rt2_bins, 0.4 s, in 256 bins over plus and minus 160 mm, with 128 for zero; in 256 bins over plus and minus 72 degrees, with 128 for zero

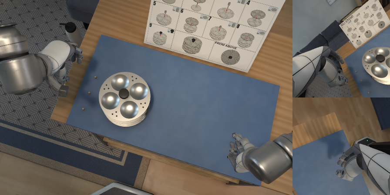R 520 -279 133, 64 37 -67, -58 -34 -74, 16, tips 16 34 134, 25 67 135, 7 67 135, -11 43 71. L 551 254 263, 0 0 -100, -100 3 0, 46, tips 13 -19 134, 26 -82 135, 7 -82 135, -11 -44 71. Base. Camera 314 -44 1039, 27 8 -96, 30 -95 0

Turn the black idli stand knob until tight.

1 128 128 128 128 128 128 214 128 128 128 128 128 128 128 128 128 128 128 128 128 128 128 128 128 128 142 128 128 128 128 128 128 128 128 128 128 128 128 128 128 128
